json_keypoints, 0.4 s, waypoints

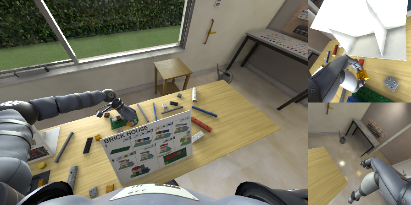R 477 -698 487, 0 0 -100, 69 -72 0, 96, tips 15 -12 123, 21 106 124, 4 106 125, -13 107 122, -28 104 102. L 451 153 76, 0 0 -100, 43 90 0, 25, tips 14 -26 124, 25 -66 125, 8 -67 125, -10 -43 56, -22 -42 51. Base. Head 0 52. Camera 126 0 697, 62 0 -78, 0 -100 0
{"right": {"points": [477.0, -697.1, 606.6, 436.8, -655.8, 486.4, 517.2, -739.4, 486.8], "thumb": [15.0, -12.0, 123.1], "index": [21.1, 105.7, 124.2], "middle": [4.0, 106.2, 125.3], "ring": [-12.5, 106.7, 121.6], "little": [-28.1, 104.4, 102.2]}, "left": {"points": [450.6, 152.9, 195.5, 460.3, 173.8, 75.6, 440.9, 133.1, 75.4], "thumb": [14.2, -26.1, 123.9], "index": [24.6, -65.7, 125.2], "middle": [7.8, -66.6, 125.1], "ring": [-10.2, -42.7, 55.8], "little": [-21.9, -41.7, 51.0]}, "base": [0.0, 0.0, 0.000], "head": [0.001, 0.900]}

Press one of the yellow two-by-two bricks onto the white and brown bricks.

{"right": {"points": [477.0, -697.4, 606.4, 436.8, -656.1, 486.3, 517.2, -739.8, 486.6]}, "left": {"points": [461.2, 161.7, 197.0, 462.9, 177.2, 77.1, 458.7, 147.5, 77.0], "thumb": [19.2, -63.1, 107.9], "index": [21.2, -46.1, 117.8], "middle": [4.9, -47.6, 117.0], "ring": [-10.4, -42.9, 55.7], "little": [-21.4, -41.5, 51.2]}}
